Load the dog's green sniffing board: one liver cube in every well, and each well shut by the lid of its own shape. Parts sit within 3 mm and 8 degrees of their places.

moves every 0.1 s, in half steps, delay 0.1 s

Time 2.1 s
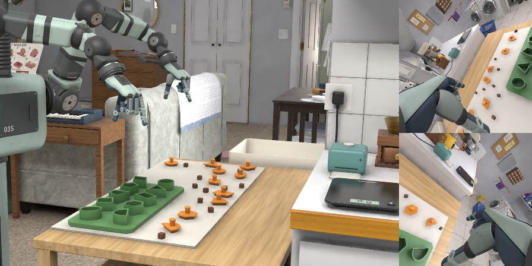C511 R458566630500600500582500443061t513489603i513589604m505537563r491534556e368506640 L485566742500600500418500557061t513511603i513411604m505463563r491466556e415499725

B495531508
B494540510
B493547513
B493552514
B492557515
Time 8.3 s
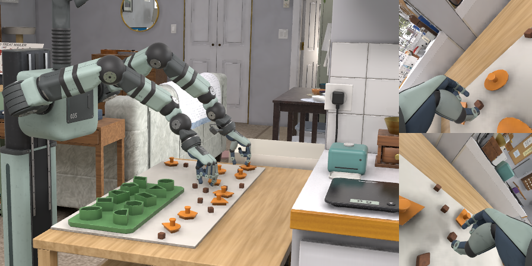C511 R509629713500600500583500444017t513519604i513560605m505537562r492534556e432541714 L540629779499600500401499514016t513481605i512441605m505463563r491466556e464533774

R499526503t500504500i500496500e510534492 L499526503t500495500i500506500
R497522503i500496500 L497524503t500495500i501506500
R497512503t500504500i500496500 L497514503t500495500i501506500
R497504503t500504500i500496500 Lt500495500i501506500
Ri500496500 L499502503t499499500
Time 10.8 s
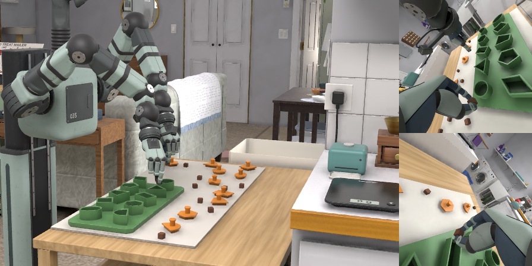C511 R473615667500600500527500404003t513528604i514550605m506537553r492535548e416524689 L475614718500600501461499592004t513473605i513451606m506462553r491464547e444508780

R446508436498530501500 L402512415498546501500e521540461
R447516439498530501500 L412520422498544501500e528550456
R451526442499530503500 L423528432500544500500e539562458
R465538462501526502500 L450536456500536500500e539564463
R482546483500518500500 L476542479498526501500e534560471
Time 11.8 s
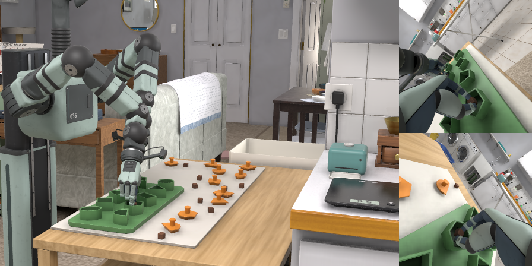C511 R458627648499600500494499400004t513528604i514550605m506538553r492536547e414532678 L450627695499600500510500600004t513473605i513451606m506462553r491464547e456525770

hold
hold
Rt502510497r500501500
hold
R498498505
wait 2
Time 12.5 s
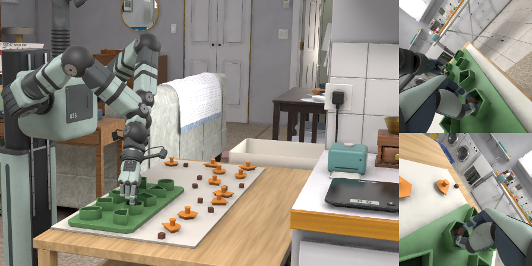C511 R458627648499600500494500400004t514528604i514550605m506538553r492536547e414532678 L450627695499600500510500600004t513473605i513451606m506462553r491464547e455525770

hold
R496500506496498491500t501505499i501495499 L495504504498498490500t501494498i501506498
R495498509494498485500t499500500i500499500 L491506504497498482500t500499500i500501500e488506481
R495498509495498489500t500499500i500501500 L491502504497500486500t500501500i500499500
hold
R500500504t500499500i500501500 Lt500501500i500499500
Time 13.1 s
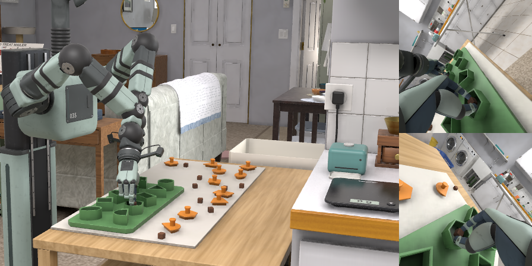C511 R458627649506600497495497400006t513527604i514551605m506538553r492536547e413530677 L449627695507600499509501600006t513474605i513449606m506462553r491464547e454524768

Rt500498500 Lt500501500
R497492503t500494500i500505500 L499494503t500505499i499495499m500500501
R498482505t499492500i499507499m500501503r500499504 L500482504t500509500i499491499m500499503r500501504e505506502
R503464512t499491500m500499506r500497505 L502466516t500507499i499492499m500501504r500502505e507492517
R511452526500498500500i499503500m500500505r500498506 L508454531t500503500i500496500m500502506r500502506e506478530
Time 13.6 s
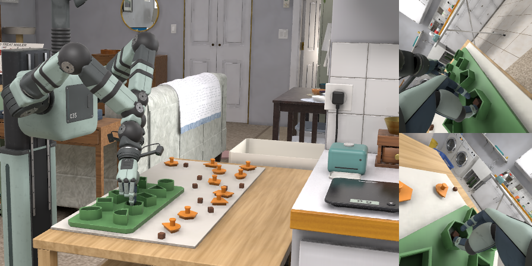C511 R458625649506600497495497400011t514523604i513556605m506538553r492536548e412529677 L449626695508600498509501600012t513478604i513445605m506462554r491465548e454523770

R523450551499488498500t499499500m500498506r500499504 L521450563500502500500t500499500m500501504r500501505e512468551
R537458574498474501500m500499504r500500503 L535456591500504500500m500499503e524466574
R544472586498456501500m500500502r500500502 L543468612501506502500m500500502e533474590
R547484589498444501500m500500502 L547480621502508504500m500500502
R547492589498438501500r500500501 L548488623502510504500
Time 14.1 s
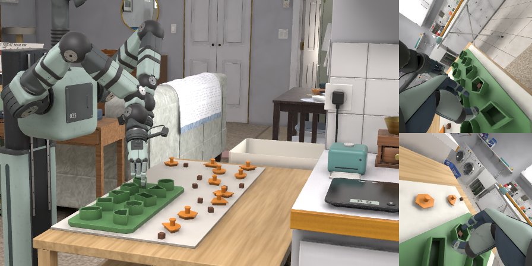C511 R465614663507600497514496401017t512519604i512559605m506537561r492534554e412522685 L456614713507600498512501599016t513480604i513441605m506462559r491467555e458514789

R548496591498438501500 L548494623501510502500m499500502
R545500590498438501500 L548502623503510501500
R548504591498436501500 L551506626503510503500m500500501
R548508591499436503500 L551510624502510504500
R547512589499438503500 L551514624501508502500
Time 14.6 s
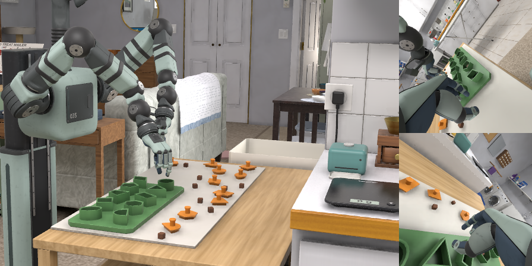C511 R478614687506600499566495425017t512519604i513559605m506537562r492534555e413519691 L469613746504600499520500598016t513480604i513441605m505463562r491467555e463513820

R547516589499438503500 L549520625501508502500
R546518587499438503500 L548522623503510503500
R546522585499438503500 L549528620503510503500
R546528585499438503500e532546500 L548534619503510501500
R544538581497438503500e536554503 L544542607501508502500
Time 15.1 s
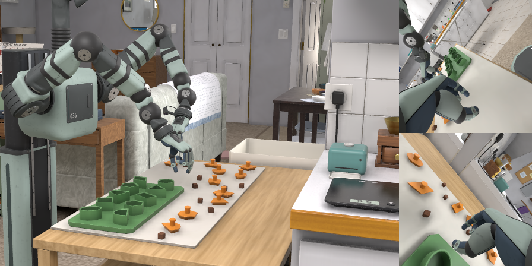C511 R491618710503600500597497474017t512519604i513559605m506537562r492534555e418523694 L482618778501600499529500596016t513480604i513441605m506463562r491467555e461519842

R540544577498440505500 L537546591501508502500
R526544552500450504500 L522546560503508501500
R512540525501464502500 L510538530503506501500
R502524510500480500500 L503522512
L500508504
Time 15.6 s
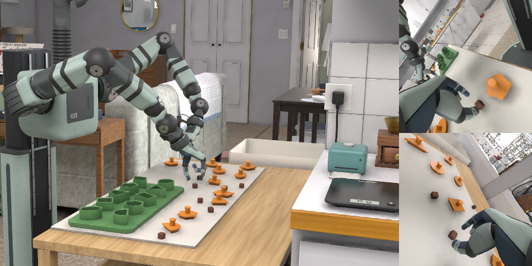C511 R500629726499600500598501522016t512519604i513559605m506537562r492534555e426535697 L490629797499600500536500593016t513480604i513441605m506463562r491467555e464526847

hold
hold
R501508502i500498500 L497508503t500498500i500502500
R503516501t500504500i500495500 L497518503503498501500t500495500i500505500
R502518504 L497520503i500505500
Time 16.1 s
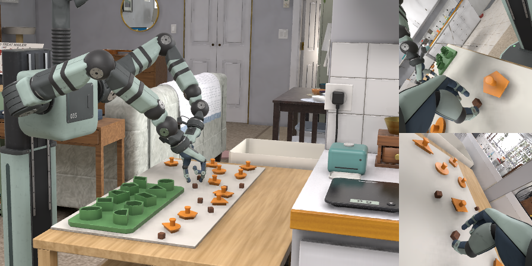C511 R500630726500600499597500525016t512519604i513559605m506537562r492534555e426536697 L490631798499600500536500593015t513480604i513441605m506463562r491467555e465527847

R500514504i500495500 L499516503t500495500i500505500
R499508503t500503500i500495500 L499510503t500496500i500505500
Rt500503500i501495500 Lt500496500i501505500
Ri501495500 Lt500496500i501506500
Rt500503500i501495500 L497498503t500499499i500502499
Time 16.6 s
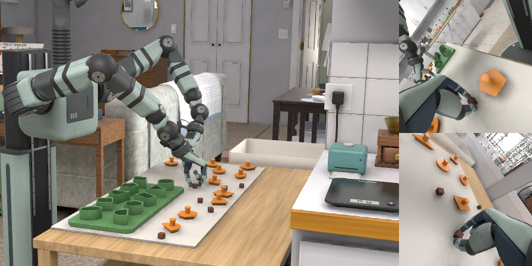C511 R500633726500600499597500525008t513524604i513552605m506537562r492534555e428538697 L490634798499600501535499594006t513474605i513448606m506463562r491467555e467529846

Rt500499500i500499500 L497484503t500494498i500506498r500499499
R497498503t500503499i500495498 L496466495t501490496i501510496m500500497r500500498
R494484500t501508498i501492497m500500498r500500498 L493450466t501488496i502511496r500500497
R486466493t501512497i502490496m500500497 L487444436t501489497
R468450474501508497500r500500497 L483450410m500500497r500500498
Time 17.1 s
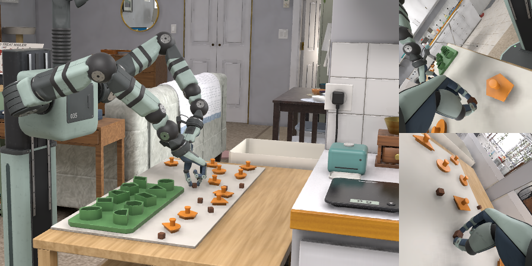C511 R500632726500600499597501525006t513524604i513548605m506537562r492534555e427537697 L489628794499600501535499594003t513472604i513450605m506463560r491466553e464524845

R448442457502518499500t501511497i502490496m500500497 L480460392500498500500r500500498
R428444441500530500500m500500497r500500498 L478468382m500500497r500500498
R416452431500538500500r500500498 L479474379499498498500
R409462425500540500500i501490497m500500497r500500498 L479482379499498498500m500500498r500499498
R405468420501540502500e429464449 L480488376
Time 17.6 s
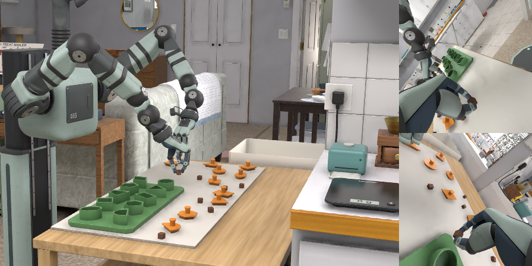C511 R485618713501600500600499505004t513526604i514548605m506537557r492534552e414521688 L485617765499600502534498594003t513472604i513450605m506463556r491466550e466519831

R404476418499542503500m500500498r500500498e430474451 L480494376498498501500m500500498r500499498
R404486418499542503500m500500498r500500498e432480456 L480498376498496501500
R404494418499540503500 L479502379
R405504420500542500500 L479508379m500499498r500499499
R412520428500542500500m500501499r500501499 L480520387499498498500
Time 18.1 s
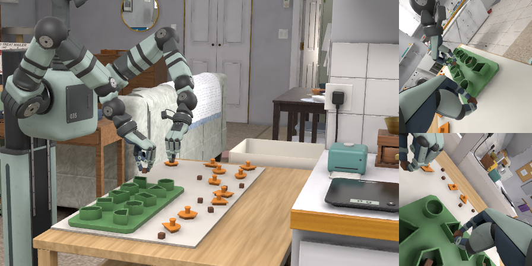C511 R460613689500600500594500467004t513526604i514548605m506537554r492534549e394512678 L479616731499600502532499595003t513472604i513450605m506463554r491465548e470521806

R425536438499540503500 L484530403
R452546461499532503500 L490540439497498499500
R477548486498522501500 L496544476
R494538500498512501500r500501499 L500538496
R498526505 L501528502
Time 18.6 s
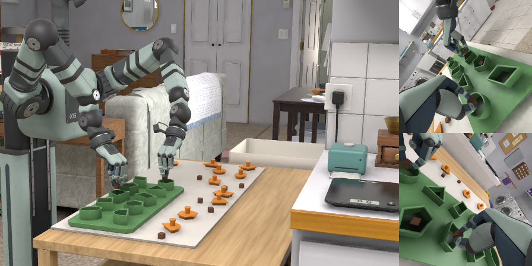C511 R444622675500600500579500439005t513526604i514548605m506538553r492535548e392515674 L476625709499600501531499595004t513472604i513450605m506462552r491464547e470530787

R497514503 L497514503
L497504503
L498500505500498500500
R500500506
hold
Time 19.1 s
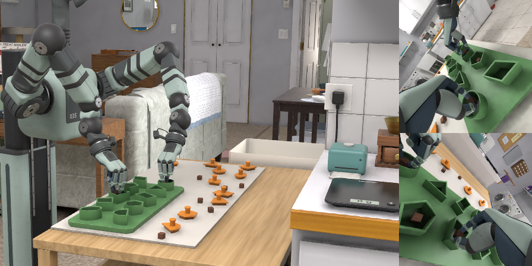C511 R443626675500600500578500438005t513526604i514548605m506538553r492536547e396517674 L476628709500600501530499595004t513472604i513450605m506462552r491464547e471532785

hold
hold
R501498502502504495500t501505499i501495498 L502500504496498495500t501495499i501505499
R501498502505508491500t499500500i500499500 L502500504494496491500t500501500i500501500
R501498502t500499500i500501500 L500498504496496495500i500499500
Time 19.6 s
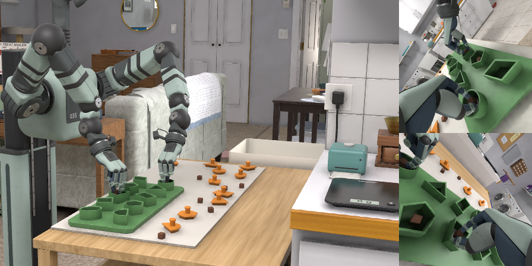C511 R444626675502600501577499436005t513526604i514548605m506538553r492536547e396517673 L476628709502600499529500596004t513473604i513450605m506462552r491464547e471532786

R499500503501502497500
R500500504t500499500i500501500 Lt500500499i500499500
Lt500501500i500499500
R500492504t500495500i499505500 L499494503t500505500i500495500m500500501
R502482506t500493500i499509499m500501503r500499504 L500484504t500506500i499493499m500500502r500501504
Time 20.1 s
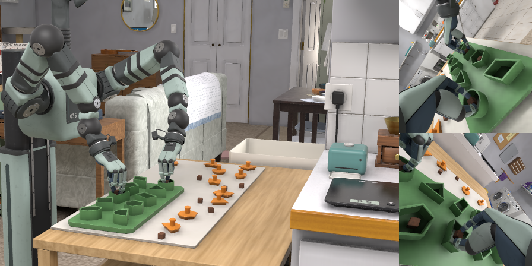C511 R444625674504600502576498435008t512524604i514550606m506538553r492536547e395518672 L476628709503600498528501596007t513475604i513448605m506462552r491464547e471531786

R519474503t500494500m500499506 L506466509t500505500i499494500m500501505
R542468498500498500500t501498500i500505500m500499504r500499504 L514452514499498498500r500501505e498488512
R576472491500490500500t501501500m499499505r500499505 L529454518500490500500m499500505r500501504
R602478486498478501500m499499504 L540464523498478501500m499500505r500501504
R616488483498462501500t500502500m500500502r500499504 L547472526499464503500m500500502
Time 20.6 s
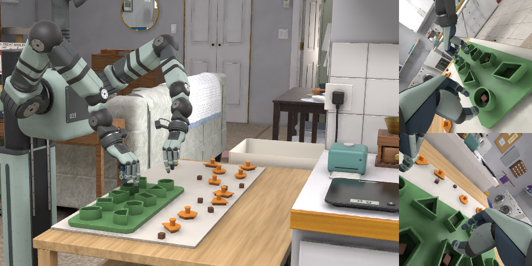C511 R456619673504600502579498439017t513518604i513559606m505537559r492534553e393515674 L481618711503600498523501597016t512480604i512441605m505463558r491466553e470526791

R618496482497452499500m500500502 L551478529501452502500m500500502
R617502480497446499500 L551484529501448502500m500500502
R615506481497446499500 L550486532499448503500
R618514482497446499500m500500501 L552490533499448503500
R614520484496446502500 L554492532501448502500m500500501
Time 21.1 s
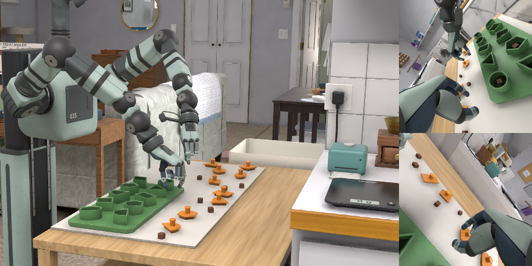C511 R488619667502600502598498480016t513520604i513559606m505537562r492534556e403525672 L495613718502600499478501598016t512480604i512441605m505463562r491466555e469522799

R594526487496452502500 L545496527501454502500
R573528489498458501500 L540496523501460502500
R555530493498464501500 L537496522501464502500
R534532499497468499500 L543498526502468499500
R517532504499474498500 L544498528502474499500
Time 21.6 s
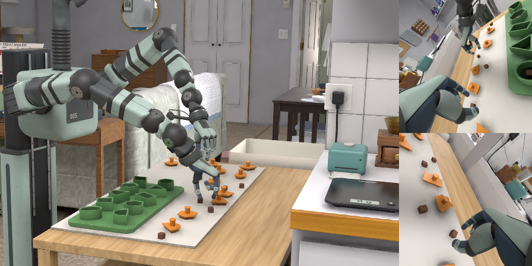C511 R510626664500600500598500520015t513520604i513559606m505536562r492534556e420548676 L507612725500600500443500582016t512480604i512441605m505463562r491466555e469520800

R504520505500486500500 L527500519500486500500
L508500510
L498500505500500500500
R491498506499500498500
R493498505
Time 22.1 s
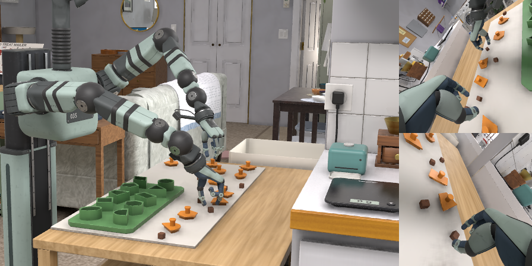C511 R512629664500600500596500529015t513520604i513559606m505536562r492534556e423558678 L512612727500600501435499576016t512480604i512441605m505463562r491466555e469521800

hold
R494500507t500501500i500497500
R495508509t500504500i500494500
R497514508
R497516508t500504500i500494500
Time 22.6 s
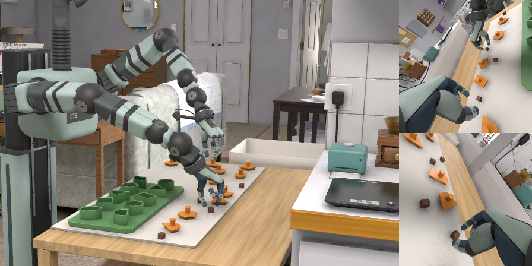C511 R512631664500600500596500530012t513522604i513556606m505536562r492534556e423558678 L512612727500600501436499576016t512480604i512441605m505463562r491466555e469521800

R493512505t500504500i500494500
R491508506i501494500
R491502506500500500500t500504500i501493500
Rt500501500i501496499
R493494505t501506498i501493497m500500499r500500499
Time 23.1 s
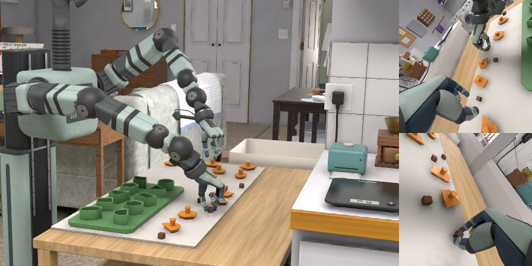C511 R513633664500600500596500530006t513525605i514549607m505537562r492534556e424561678 L512612727500600501436499576016t512480604i512441605m505463562r491466555e469521800

R490480502t501511496i501489495m500500497r500500497
R482464499500502500500t501512496
R464454487500514500500t501512496i502489496m500500497
R446452474500528500500t501512497m500500497r500500498
R433456467500546500500r500500498
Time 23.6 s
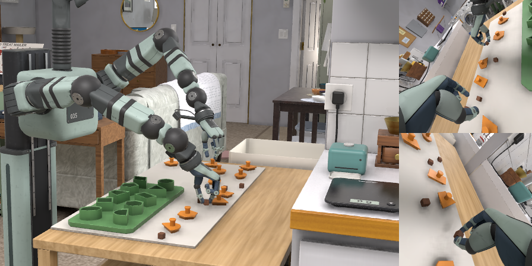C511 R508626661500600500597500523004t513526604i514548605m505537559r492534553e421552675 L512612727500600501436499576016t512480604i512441605m505463562r491466555e469521800

R424464462500562500500m500500497r500500498e445434471
R421472461500570500500e449450475
R421478461498570501500t502511497m500500497r500500498e456460483
R421482459498570501500
R420486457501570502500
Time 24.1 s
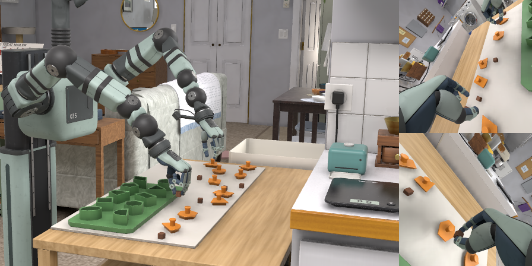C511 R488618649501600500594499465004t513526604i514548605m505537555r492534550e405532669 L512612727500600501436499576016t512480604i512441605m505463562r491466555e469521800

R418490458501572502500m500501498r500501498
R418494458499572503500
R418498458498570501500
R420502457498570501500
R420510457501570502500r500501499
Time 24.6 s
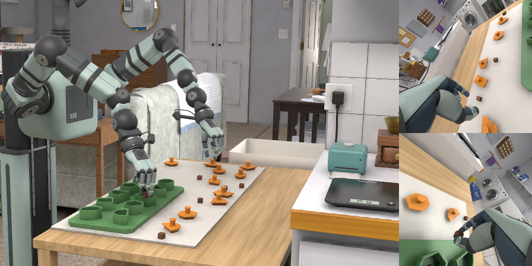C511 R467616637501600500553499415004t513526604i514548605m505538553r492535548e398524668 L512612727500600501436499576016t512480604i512441605m505463562r491466555e469521800

R423518460501570502500
R444532473500558500500
R471542488498544501500
R488538498499524503500
R496528502
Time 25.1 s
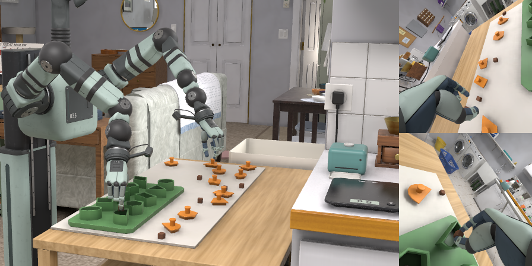C511 R453624628500600500504500400005t513526604i514548605m505538553r492536547e402529668 L512612727500600501436499576016t512480604i512441605m505463562r491466555e469521800

R497514503
hold
hold
Rt503512496i501490496r500501500
Rt502509497i501492497
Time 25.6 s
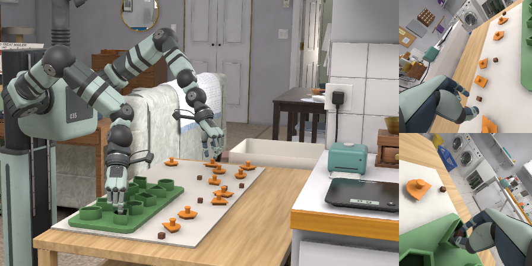C511 R453626628499600500503500400005t513526604i514548605m505538553r492536547e404531668 L512612727500600501436499576016t512480604i512441605m505463562r491466555e469521800

R500498504494502502500t500504499i500497499r499500500
R500496504489504505500t499499500i501500500r500499500
R500498504
R500500504496500502500t499499500i500501500
Rt500499500
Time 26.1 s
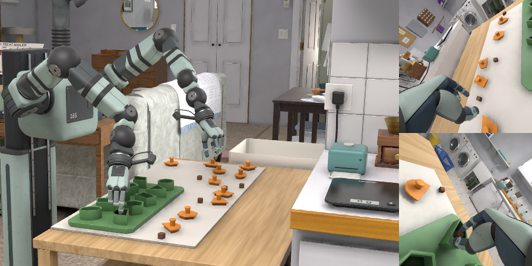C511 R453626628497600495501495400007t513524604i514550606m505538553r492535547e407532670 L512612727500600501436499576016t512480604i512441605m505463562r491466555e469521800

R497500503t500497500i499502500
R497494503t500493500i499508499m500500502r500500502
R500484504i499508500m500497504r500499504
R505466513t499493500m500500504r500500506
R516454524500498500500t499497500m500500505r500499505
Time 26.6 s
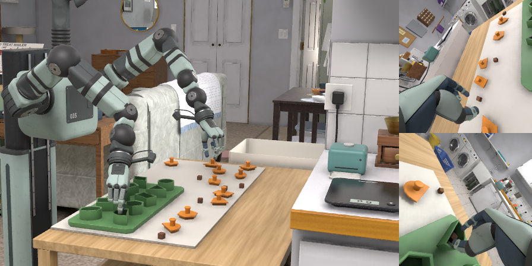C511 R453624628497600494501495400016t513519604i513557605m505536555r492535549e407531670 L512612727500600501436499576016t512480604i512441605m505463562r491466555e469521800

R539452549500488500500t500501500m500500505r500499504
R560460573500476500500t500503500m500500505r500499503
R574474586501458502500m500499503
R578488589503446501500m500500502
R578496589503440501500e517508515
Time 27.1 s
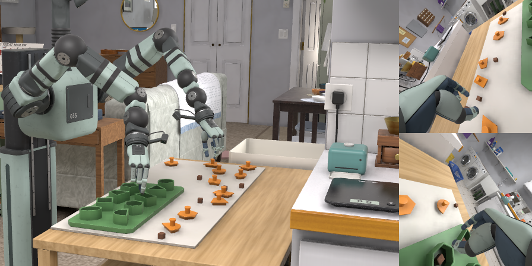C511 R467614645498600494525495403016t513519604i513559606m505536562r492534555e409524679 L512612728500600501436499576016t512480604i512441605m505463562r491466555e469521800

R578504589503438501500
R578512589503436501500
R579516589503438501500
R578522589504438500500
R575528588504438500500
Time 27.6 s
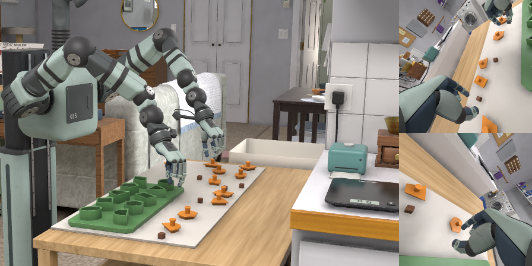C511 R489617668499600496574498433015t513520604i513559606m505536562r492534555e414525684 L512612727500600501436499576016t512480604i512441605m505463562r491466555e469521800

R569536580504438498500
R561544570504438498500
R541544548504450498500
R519540525504464498500
R505526511502480499500
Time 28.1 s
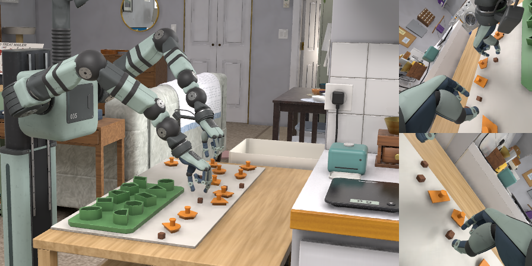C511 R504627686500600499598500478015t513520604i513559606m505536562r492534555e422535687 L512612727500600501436499576016t512480604i512441605m505463562r491466555e469521800

R499508503502492499500
hold
hold
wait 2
R496502502
hold
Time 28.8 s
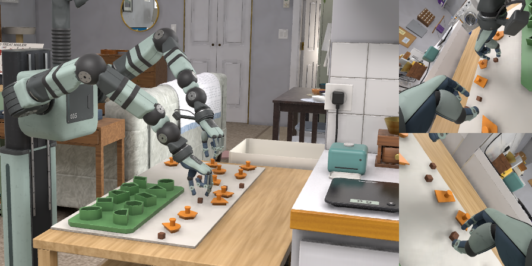C511 R505629686500600500599500485015t513520604i513559606m505536562r492534555e422538685 L512612727500600501436499576016t512480604i512441605m505463562r491466555e469521800

hold
hold
R499508503t500502500i500496500
R501516502t500504500i500494500
R499520503t500504500i500494500
R499516503t500504500i500493499
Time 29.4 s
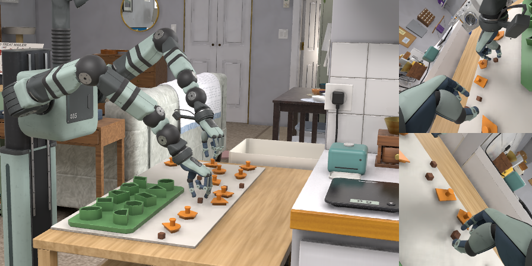C511 R505631686500600500599500484012t513521604i513556606m505536562r492534555e423539685 L512612727500600501436499576016t512480604i512441605m505463562r491466555e469521800

R499508503t500504500i501493500
R499502503
Rt499500500i500499500
R497498503t500504499i500496498m500500499
R494482502t501509497i501491496m500500498r500500498
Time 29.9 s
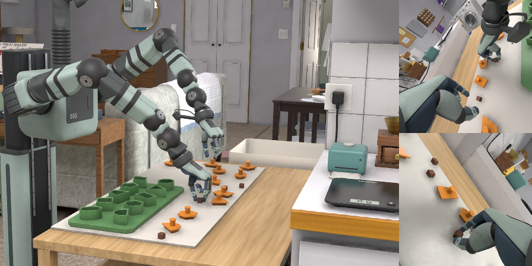C511 R505633686500600500599500484006t513525605i513550606m505536562r492534555e423541685 L512612727500600501436499576016t512480604i512441605m505463562r491466555e469521800

R489464500500502500500t502511497i502489496m500500497
R468446489500510500500t501511497r500500497
R442438478500520500500t501511497m500500497
R419444470500532500500r500500498
R404456466501542502500m500500497r500500498e447454472
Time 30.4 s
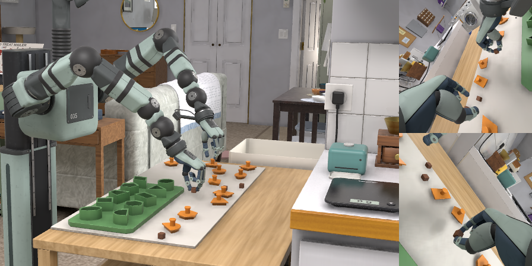C511 R498623683501600500597499477004t513526604i514548605m506536559r492534552e417530683 L512612727500600501436499576016t512480604i512441605m505463562r491466555e469521800

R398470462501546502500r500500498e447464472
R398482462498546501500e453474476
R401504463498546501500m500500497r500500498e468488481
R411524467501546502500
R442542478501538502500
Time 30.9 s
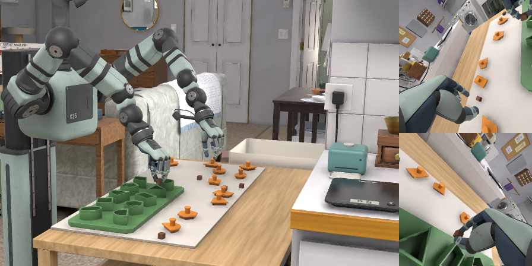C511 R472616672501600500581499441004t513526604i514548605m506536556r492534550e403519678 L512612727500600501436499576016t512480604i512441605m505463562r491466555e469521800

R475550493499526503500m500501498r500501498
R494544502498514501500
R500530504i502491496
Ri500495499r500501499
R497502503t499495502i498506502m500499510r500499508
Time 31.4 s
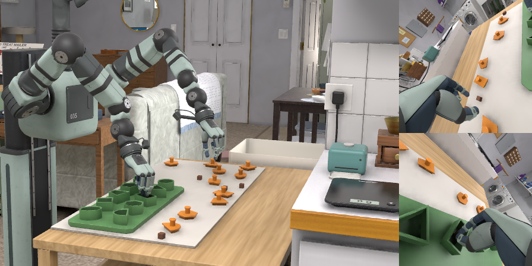C511 R465627669500600500566500425000t513533602i515542603m506538553r492535547e408524678 L512612727500600501436499576016t512480604i512441605m505463562r491466555e469521800

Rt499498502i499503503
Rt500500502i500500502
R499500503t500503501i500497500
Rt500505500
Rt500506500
